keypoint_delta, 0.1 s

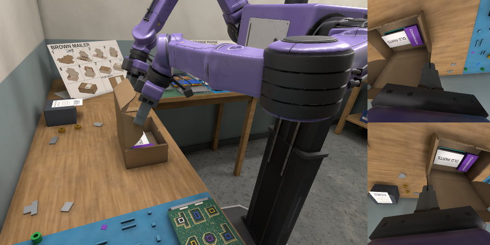R -192 280 773, -29 92 -28, 70 0 -72, 2. L -106 279 554, -39 92 1, -3 0 -100, 2. Base. Camera 455, 3 45 89, 100 -6 0

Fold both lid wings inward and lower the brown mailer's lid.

R532505468481497531462497530 L501504544505497463490497452 B500500500
